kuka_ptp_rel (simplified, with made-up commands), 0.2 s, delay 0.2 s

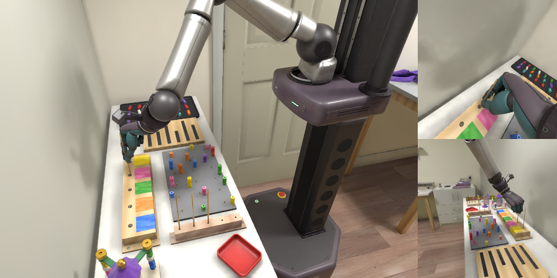R joints 14 62 39 87 80 -58 -30, 673 35 100, 31 13 -94, 39 -92 0, 0, tips 15 38 125, 17 52 126, 6 44 69, -10 41 61, -21 40 55. Torso joints 755. Base. Camera 614 699 611, -23 -78 -59, -96 29 -1

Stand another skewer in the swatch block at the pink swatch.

PTP_REL {A1 0.15, A2 0.29, A3 -0.13, A4 0.14, A5 -0.62, A6 0.63, A7 0.86}
